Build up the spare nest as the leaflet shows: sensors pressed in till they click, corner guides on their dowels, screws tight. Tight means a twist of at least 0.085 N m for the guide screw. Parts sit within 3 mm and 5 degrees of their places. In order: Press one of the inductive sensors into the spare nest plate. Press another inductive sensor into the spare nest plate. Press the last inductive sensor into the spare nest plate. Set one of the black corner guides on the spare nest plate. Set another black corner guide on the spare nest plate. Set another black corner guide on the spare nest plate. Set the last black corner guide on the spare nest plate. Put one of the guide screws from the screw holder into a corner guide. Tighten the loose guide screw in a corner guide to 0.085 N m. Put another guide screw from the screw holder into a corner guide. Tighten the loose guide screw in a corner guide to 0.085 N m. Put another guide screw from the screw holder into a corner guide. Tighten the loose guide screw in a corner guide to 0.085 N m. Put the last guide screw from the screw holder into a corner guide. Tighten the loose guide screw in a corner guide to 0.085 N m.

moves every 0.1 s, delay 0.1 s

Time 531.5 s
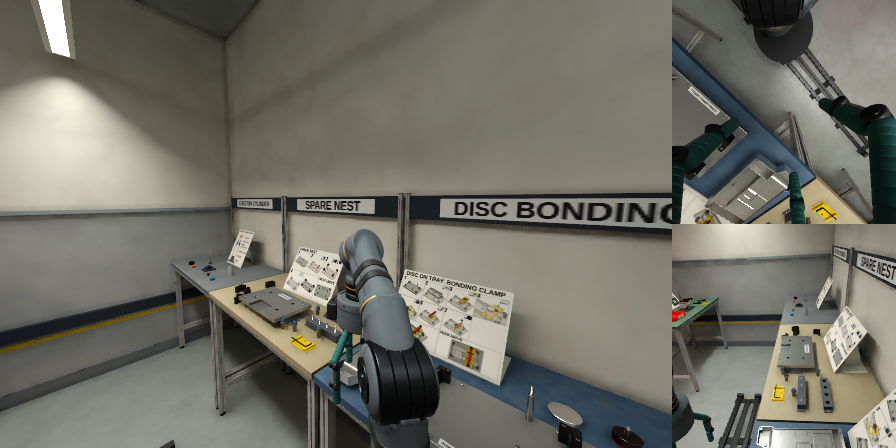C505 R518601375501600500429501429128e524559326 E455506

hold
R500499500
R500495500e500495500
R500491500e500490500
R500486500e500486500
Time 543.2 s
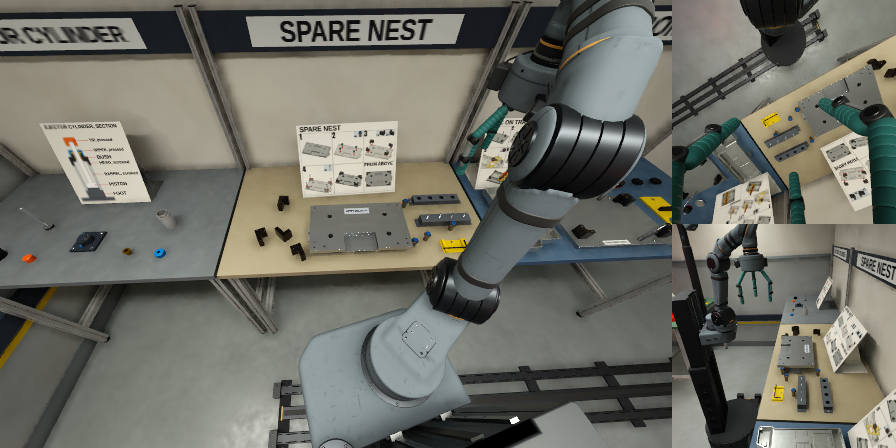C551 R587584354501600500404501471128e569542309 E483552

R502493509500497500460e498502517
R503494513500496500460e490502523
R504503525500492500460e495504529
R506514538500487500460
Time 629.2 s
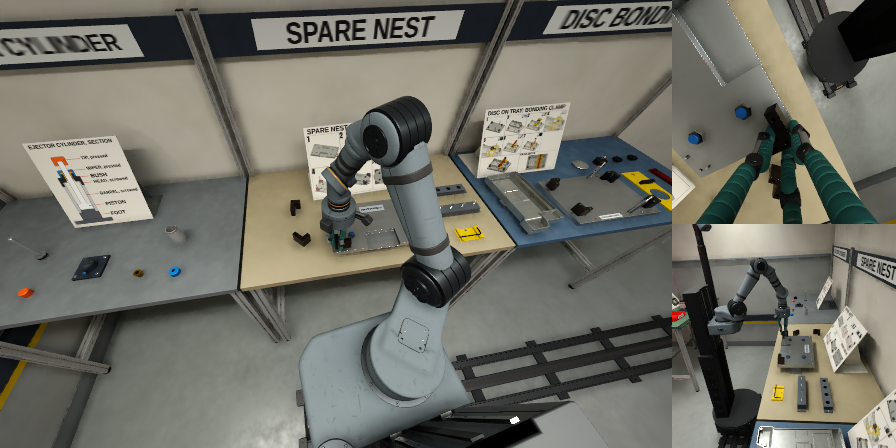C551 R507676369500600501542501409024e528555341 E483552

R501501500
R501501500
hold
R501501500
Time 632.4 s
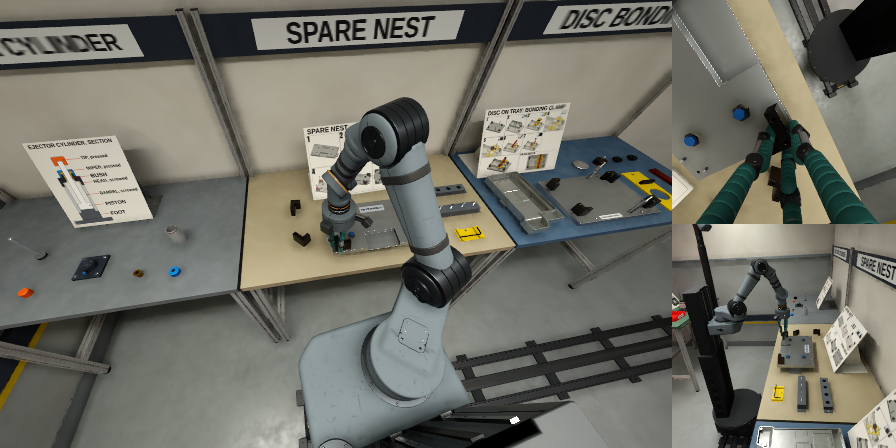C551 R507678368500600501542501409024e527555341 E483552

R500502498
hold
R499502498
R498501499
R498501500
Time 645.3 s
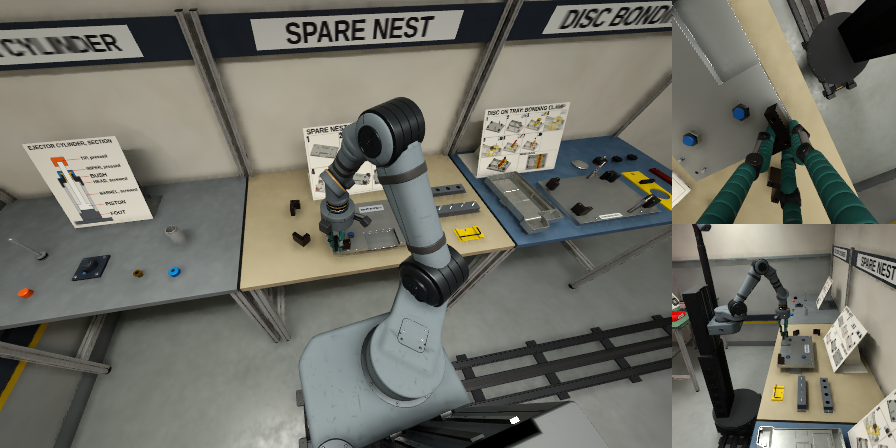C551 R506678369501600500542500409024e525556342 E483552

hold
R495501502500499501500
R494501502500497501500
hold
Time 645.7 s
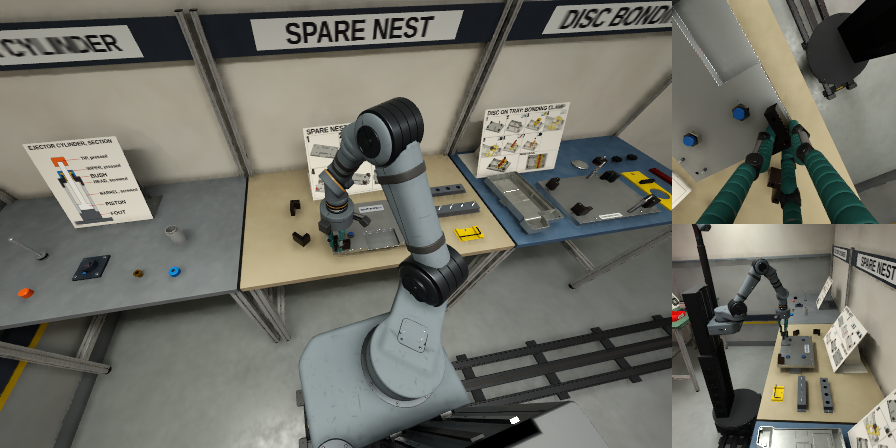C551 R506678369501600500542499409024e525556342 E483552

R493501502500499501500
R494500502500501501500
R496499502500503501500
R498498502500503501500
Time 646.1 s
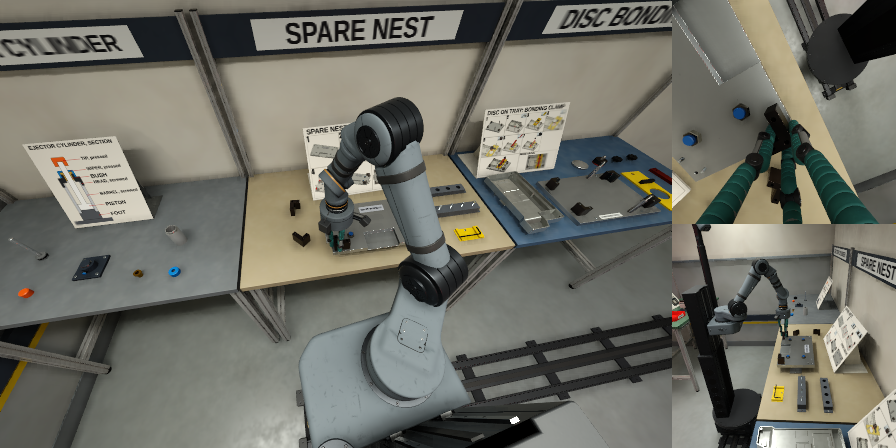C551 R506678369501600500542499409024e525556343 E483552

R499498501500503501500
R500499501501501501500
R500500501
hold
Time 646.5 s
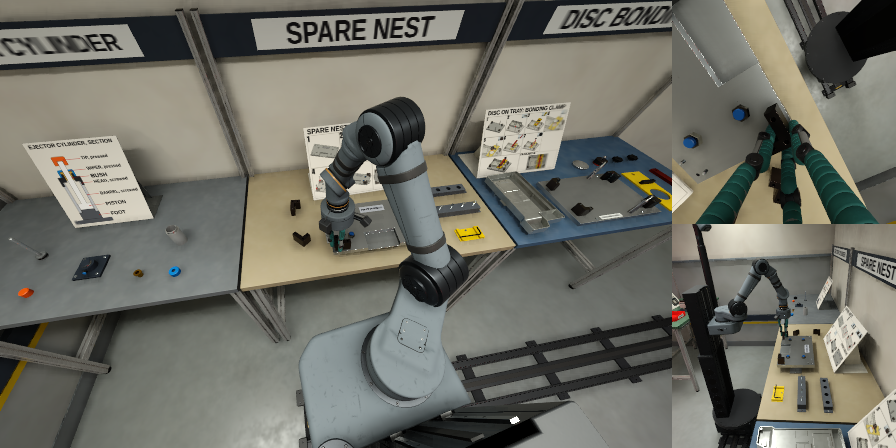C551 R506678369501600500540499408024e526556342 E483552

hold
R500501501500500500521
hold
hold
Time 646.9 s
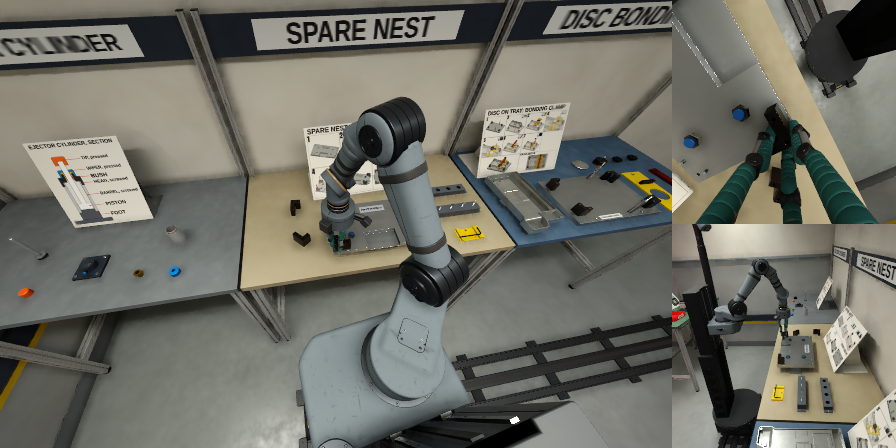C551 R506678369500600500540500408026e526556343 E483552

hold
hold
hold
hold
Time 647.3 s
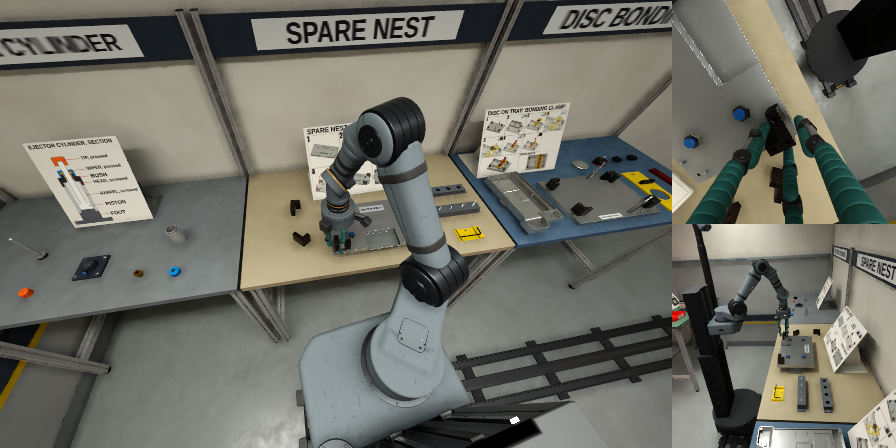C551 R506678369500600500540500408045e526556343 E483552

hold
R500493500
R500485500
R500476500
R498471500500499500500
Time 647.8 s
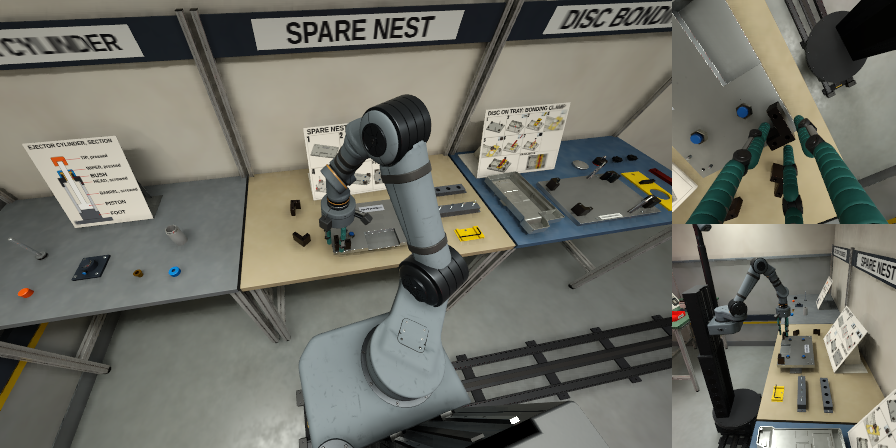C551 R507674369500600500540500408045e527554341 E483552

R491476503500494500500
R481487507500488500500
R468496512500480500500
R458503517500473500500
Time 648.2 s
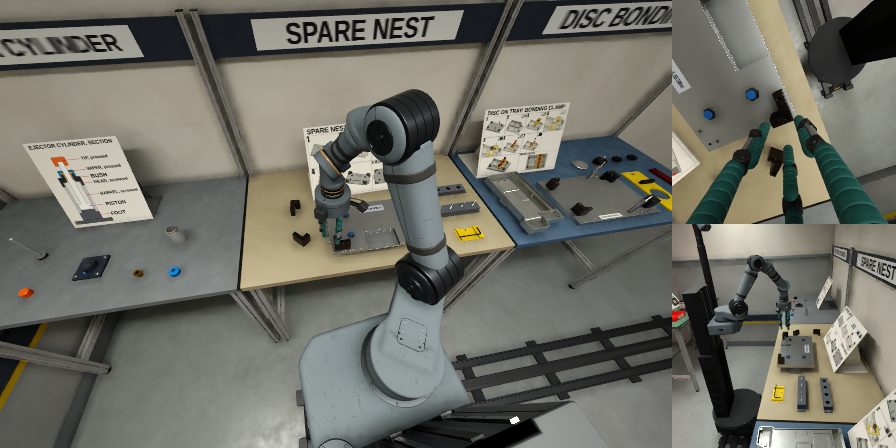C551 R501665371500600500551500414045e528551337 E483552

R452512519500469500500
R450520520500468500500
R458527517501473500500
R469530512501480501500
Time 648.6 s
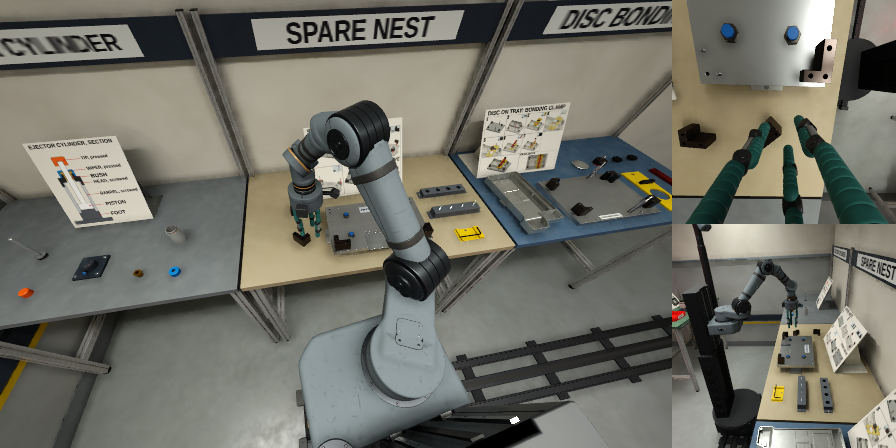C551 R480671379501600499584499446045e513559345 E483552

R483523507501489502500
R493514503501495501500
R498506501
R499502501501500501500
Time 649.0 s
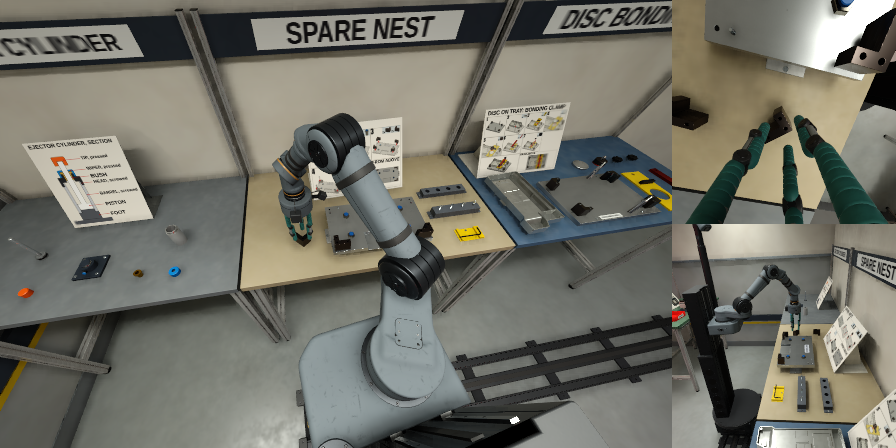C551 R474680382501600499592499460045e503567350 E483552

hold
hold
hold
hold
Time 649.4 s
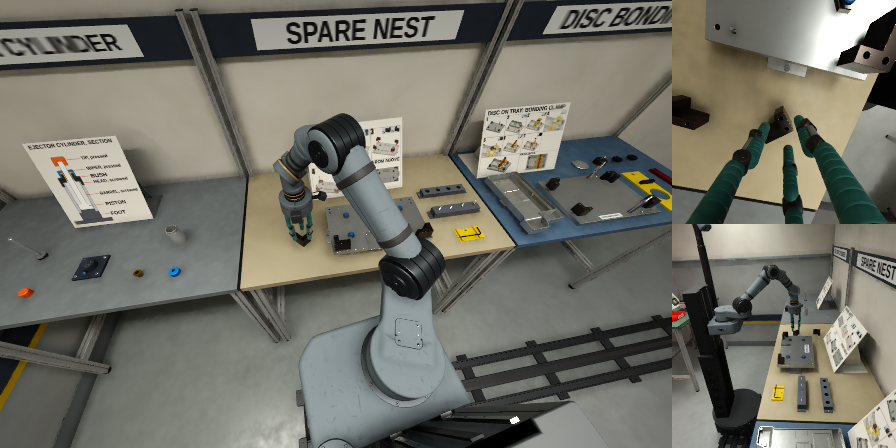C551 R474680382500600500591500459045e504567350 E483552

R500502500
R500506499
R501512499
R501517499500499500500
R500518500
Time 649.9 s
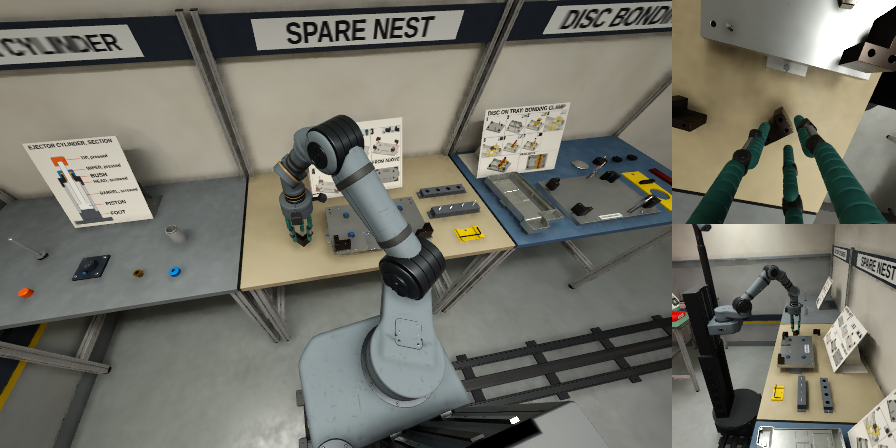C551 R474683382500600500591500459045e503568351 E483552

R500517500
R500513500
R500508500501500500500
R500503500
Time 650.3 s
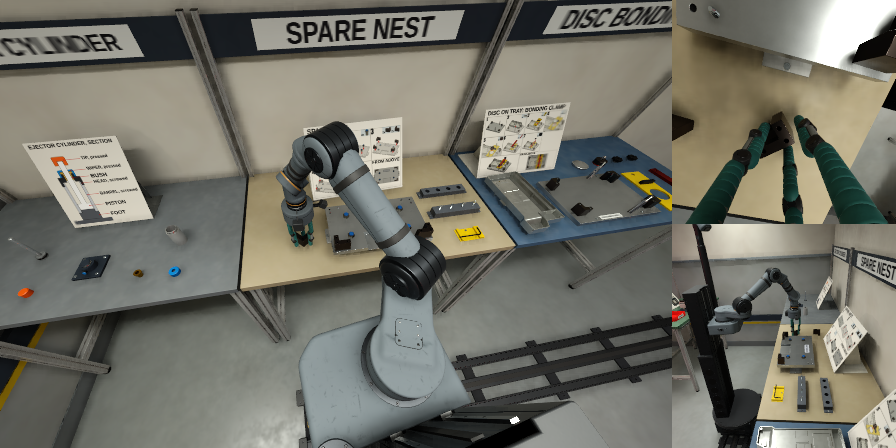C551 R474690382500600500592500460045e501573353 E483552

R500501500
hold
hold
R500500500500500500460
R500500500500500500460
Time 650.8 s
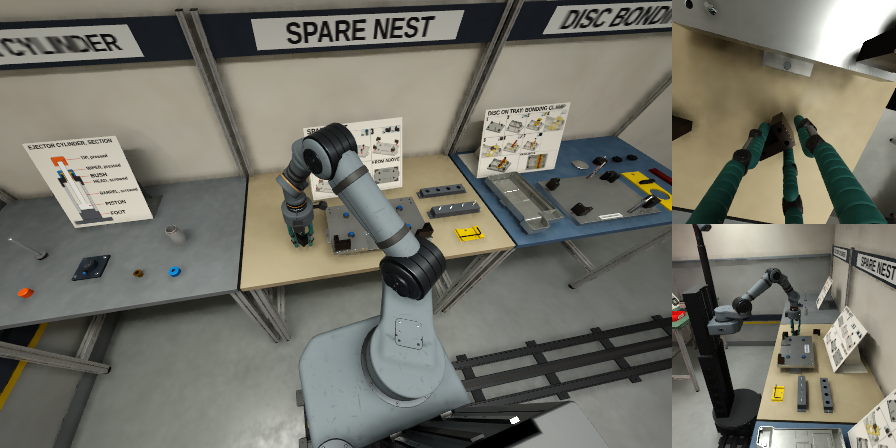C551 R474691382500600501592500460045e501573353 E483552

R500500500500500500460
R500500500500500500460
hold
hold
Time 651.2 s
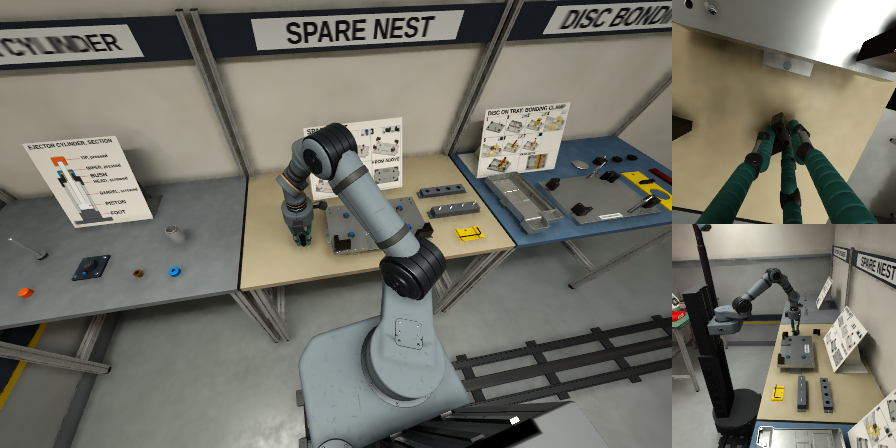C551 R474691382500600501592500460025e501573353 E483552

hold
hold
hold
hold
R501492500
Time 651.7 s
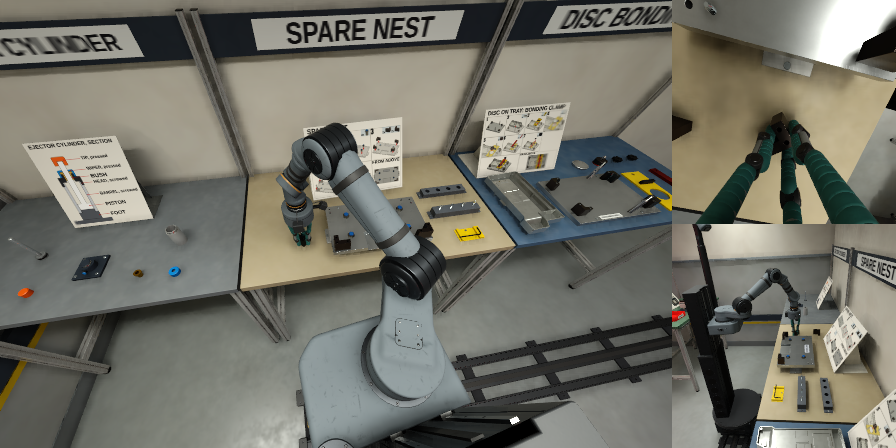C551 R474691382500600501592500460024e501573353 E483552

R501483501500501500500
R502467504500507500500
R505455507500515500500
R510456513500527500500
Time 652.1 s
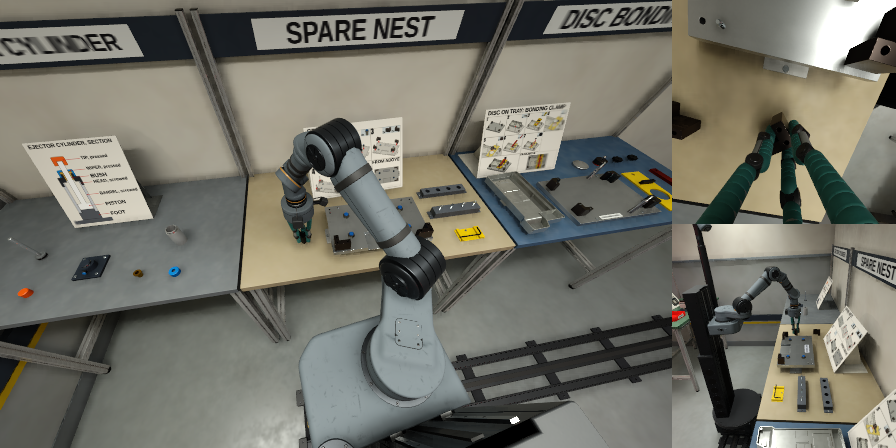C551 R475684382500600501590500456024e503569351 E483552

R514466518500538500500
R518480524500546500500
R519491526500551500500
R520498526500553501500
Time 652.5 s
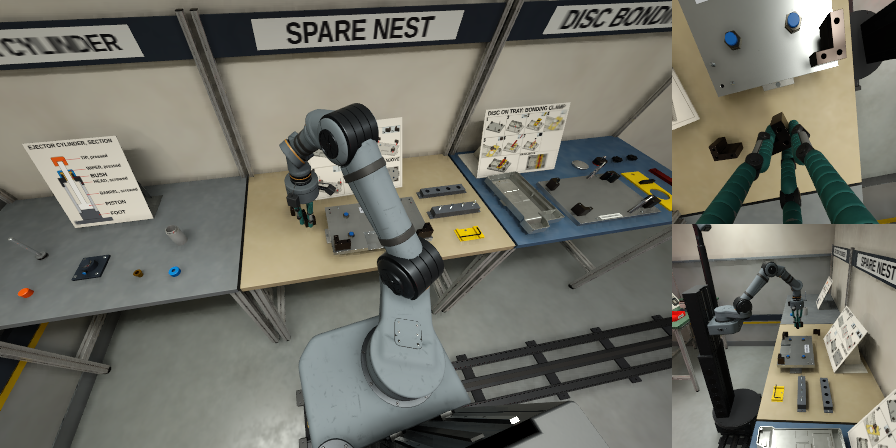C551 R480669390500600501555500416024e510562351 E483552

R520499526501552500500
R521498526501553500500e512508513
R520498526501553500500
R520499525501551501500
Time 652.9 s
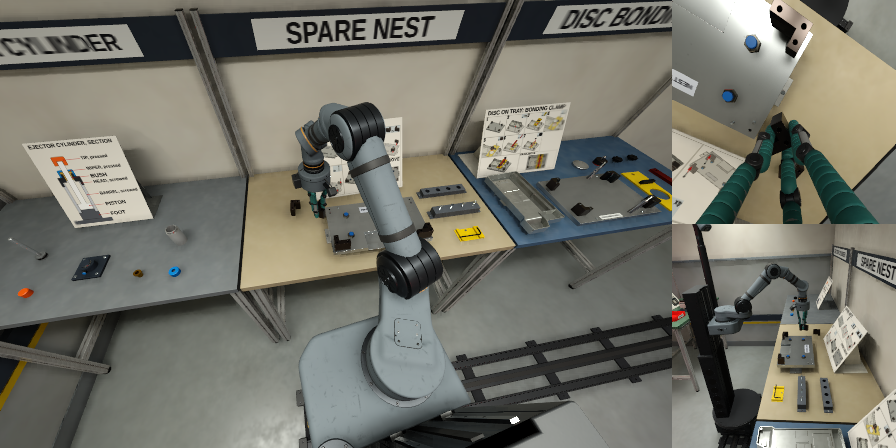C551 R489669401500600500477500403024e514565357 E483552

R519500524501549500500
R515502520500541500500
R511505515500531500500
R507507509501518500500
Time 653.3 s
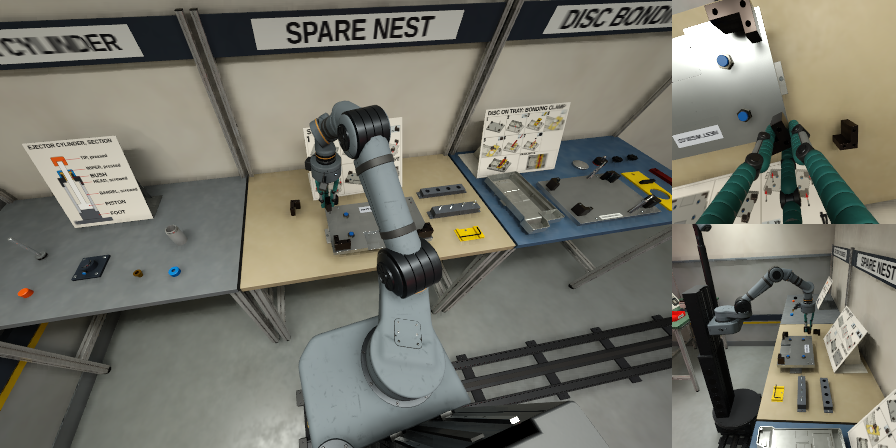C551 R497669411500600500418500442024e518569363 E483552

R504509504501508500500
R502505501
hold
hold
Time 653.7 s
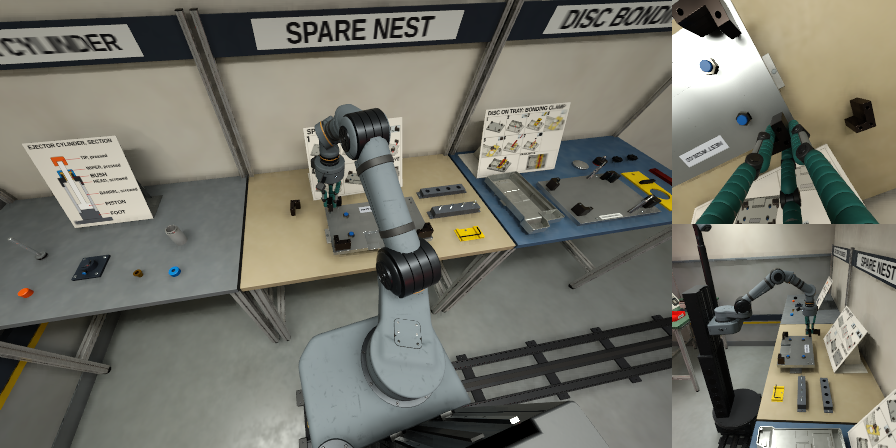C551 R499673414500600500409500458024e519571366 E483552

R500499499500500499500
hold
hold
R500498500
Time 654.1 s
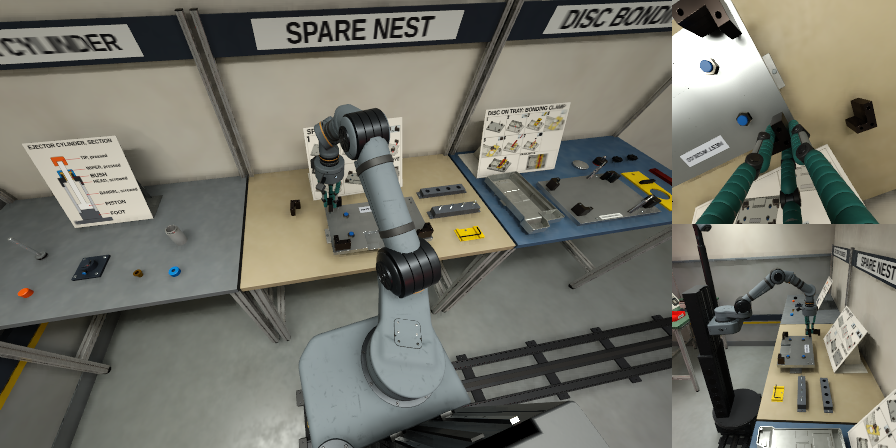C551 R500673414500600501409500458024e518571366 E483552

hold
R500499500
R500501500
R499503500
R499504500
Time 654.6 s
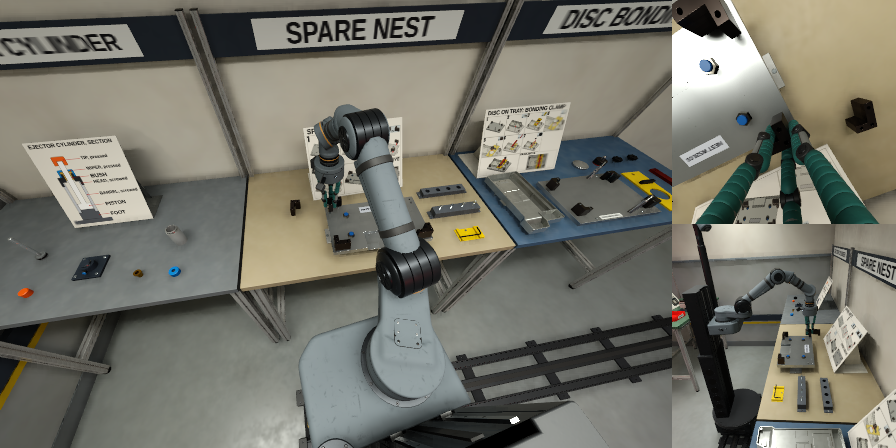C551 R499673414500600501409501458024e518571366 E483552

R500504500
R500504500
R500504499
R500505499
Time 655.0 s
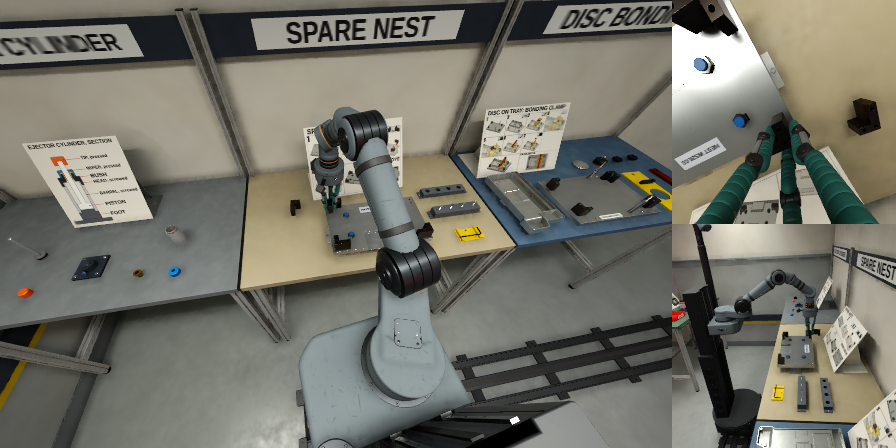C551 R499676414500600501409500458024e518573367 E483552

R501506500
R501505500
R501502500
hold
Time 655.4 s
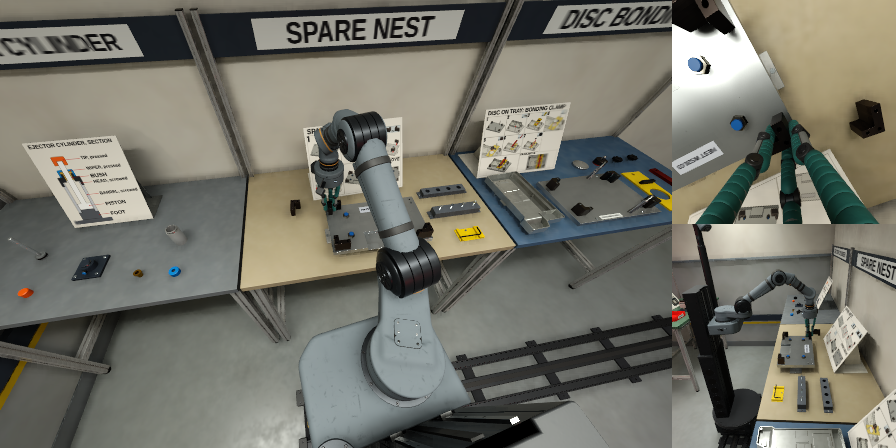C551 R499678414500600500409500458024e518574367 E483552

hold
R500499500
hold
hold
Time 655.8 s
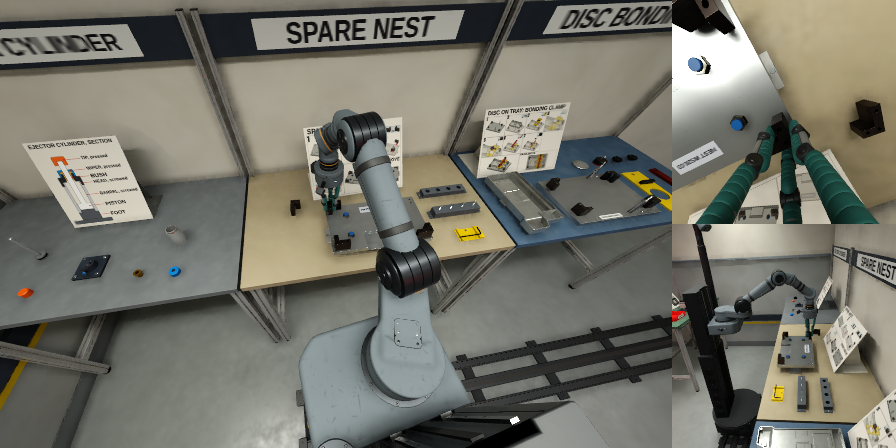C551 R499678414500600500409500458024e517574367 E483552

hold
R500500501500500500521
hold
hold
hold
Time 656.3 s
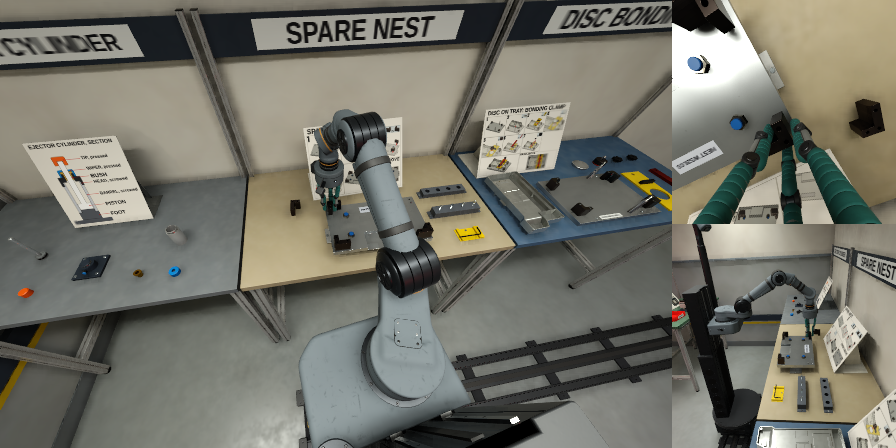C551 R499678415500600500409500458030e517574368 E483552

hold
R500500499
hold
hold
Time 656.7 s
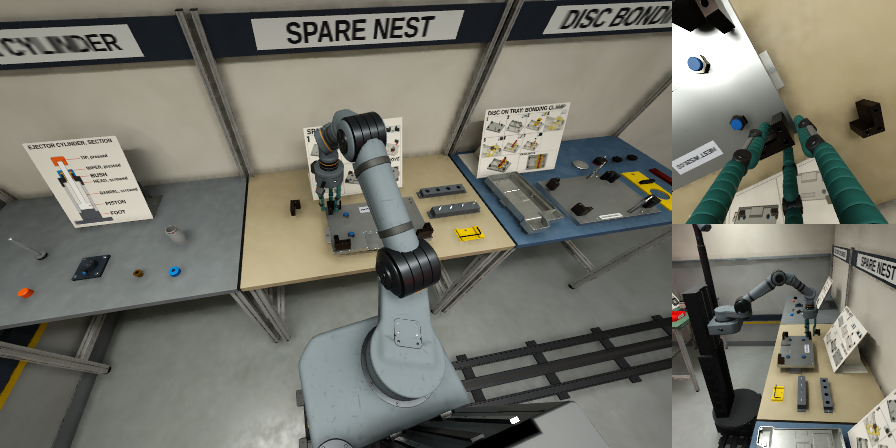C551 R499678414500600500409500458045e517574367 E483552

hold
R500494500
R501486500
R500476500
R497470501
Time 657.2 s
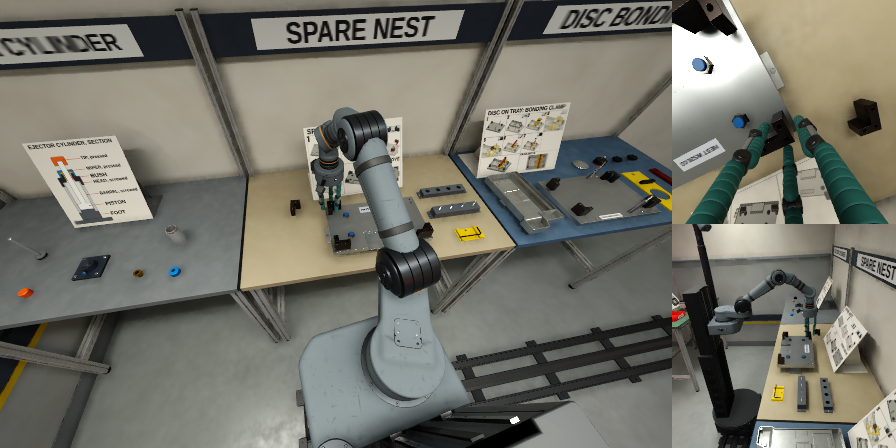C551 R499675414500600501409500458045e518572366 E483552

R487477504501500500500
R475489508502501501500
R460498514503502502500
R450502518504502502500
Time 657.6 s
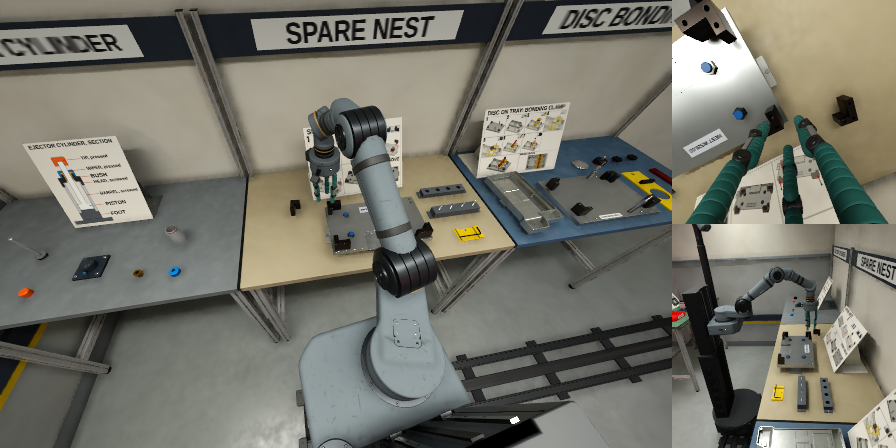C551 R494665416499600502409500458045e515570365 E483552

R443508520505502502500
R443516521506502503500
R452525518505502503500
R464530514505502502500
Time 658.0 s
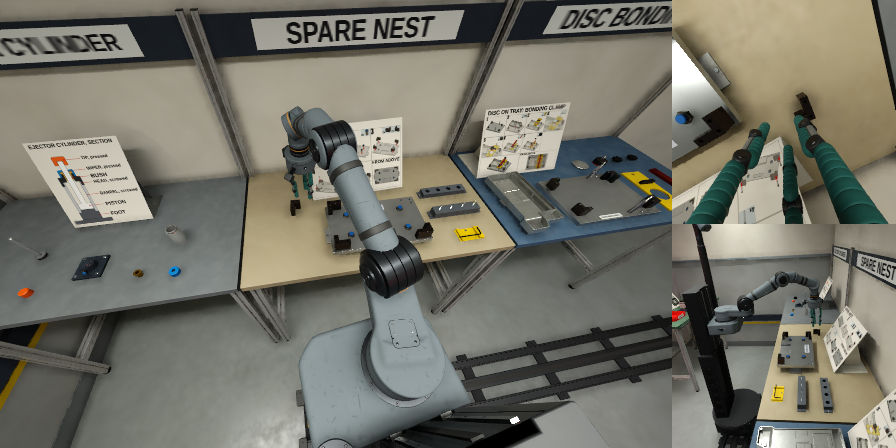C551 R471669425496600508408500461045e500581368 E483552

R479525509
R490516505
R497507503
R500502501501500501500
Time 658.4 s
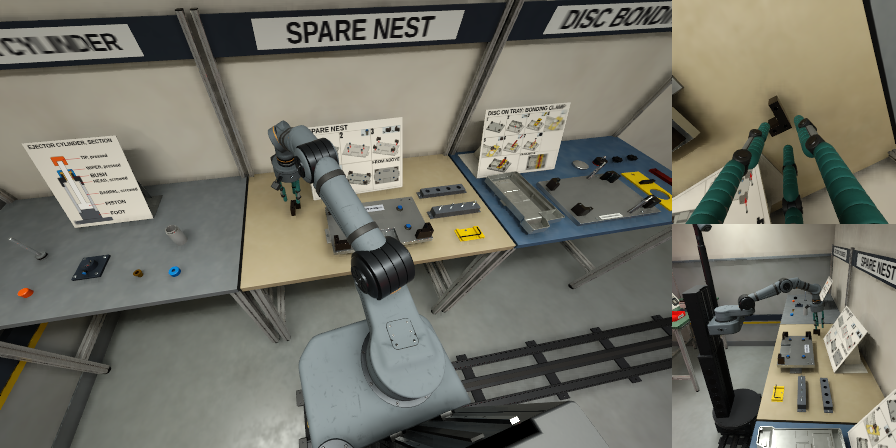C551 R460679428495599512407500463045e492591370 E483552

hold
hold
hold
hold
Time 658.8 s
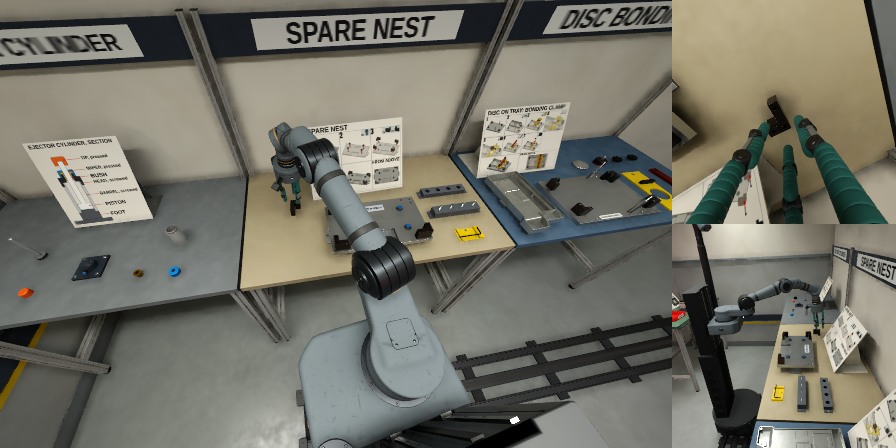C551 R460679429494599513407499463045e492591370 E483552

R500503500
R500507500500501500500
R500513500500502500500
R500517500500502500500
R500518500
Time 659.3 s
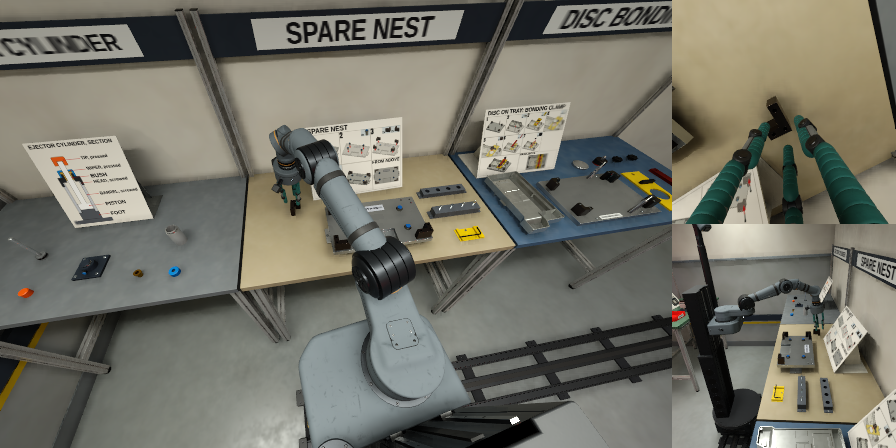C551 R460683429494599513407499465045e492593370 E483552

R500517500
R500513500
R500508500
R500504500
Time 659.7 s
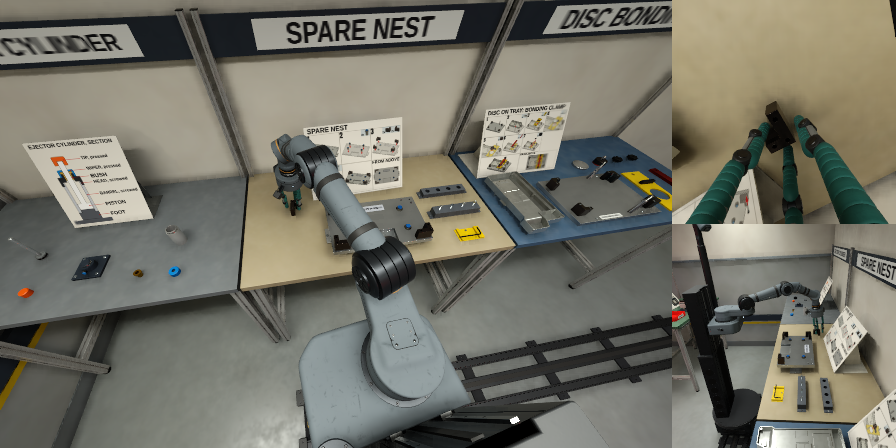C551 R460689429495599513406500465045e492597371 E483552

hold
hold
hold
R501500498499500500486
R503500495498500499500
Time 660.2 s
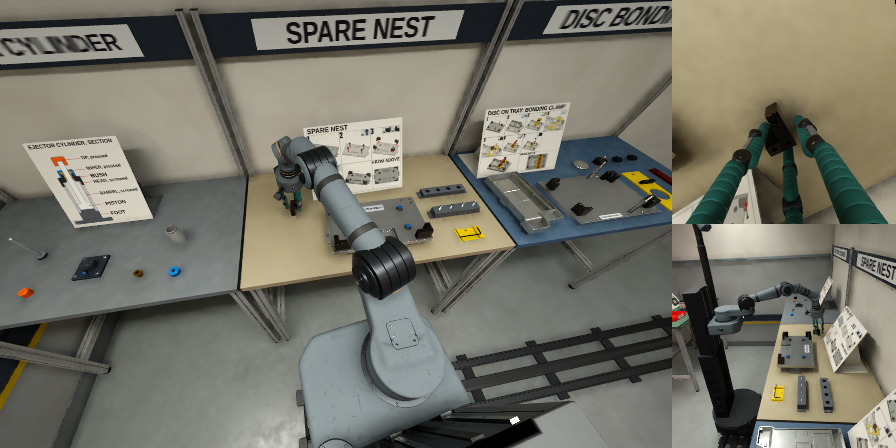C551 R460691429495599513406499465045e492597371 E483552

R505500490496500498500
R506500486495500498500
R507500484494500497500
R508499484494500497500
